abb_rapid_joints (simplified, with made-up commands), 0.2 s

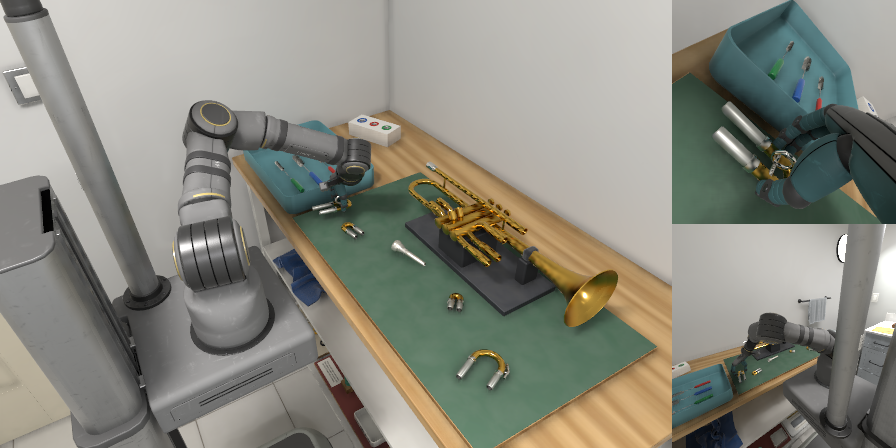R joints 103 -65 114 102 108 72 -111, 433 296 42, 0 1 -100, 17 98 1, 32, tips 13 16 104, 20 61 105, 6 61 106. Torso joints 580. Base. Camera -11 -626 747, 33 73 -60, 88 -47 -8
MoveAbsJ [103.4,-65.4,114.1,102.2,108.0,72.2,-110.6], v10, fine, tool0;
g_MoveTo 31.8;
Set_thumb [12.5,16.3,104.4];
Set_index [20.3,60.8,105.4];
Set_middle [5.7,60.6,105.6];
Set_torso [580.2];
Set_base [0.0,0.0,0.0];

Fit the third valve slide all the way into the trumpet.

MoveAbsJ [98.4,-59.9,106.8,108.0,103.9,72.6,-105.2], v200, fine, tool0;
g_MoveTo 17.2;
Set_thumb [14.0,30.0,102.2];
Set_index [19.6,54.3,104.2];
Set_middle [5.4,54.0,103.8];
Set_base [0.0,-0.1,0.0];
